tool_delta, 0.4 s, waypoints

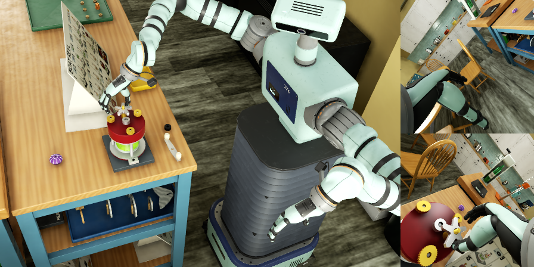R -190 1012 1049, 0 100 0, -90 0 -44, 51, tips 13 7 105, 20 70 105, 5 71 105. L 288 940 582, 0 100 0, 91 0 40, 81, tips 13 10 103, 18 -89 104, 3 -90 105. Base. Camera 1188, 6 73 68, 100 -8 0

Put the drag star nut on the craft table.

R501496500500500496481t500509500i500489500m500489500 L500500500 B500500500
